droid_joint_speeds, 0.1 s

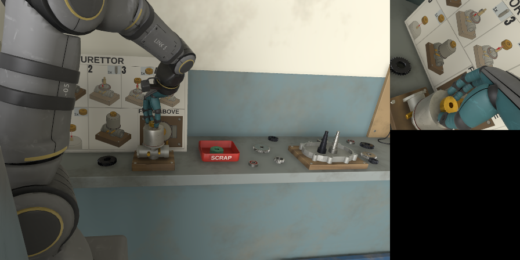R joints 65 8 33 107 35 52 -77, 448 -145 133, -1 0 -100, 90 45 -1, 30, tips 13 18 104, 20 61 106, 5 61 105. Torso joints 485. Base. Camera -227 -163 376, 92 -14 -36, -13 -99 6

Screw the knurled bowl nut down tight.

[-0.06, 0.27, 0.00, -0.30, -0.16, 0.39, -0.35, 0.62, 0.000, 0.000, 0.000, 0.000, 0.000, 0.000, 0.000, 0.000, 0.000, 0.000, 0.000, 0.000, 0.00]
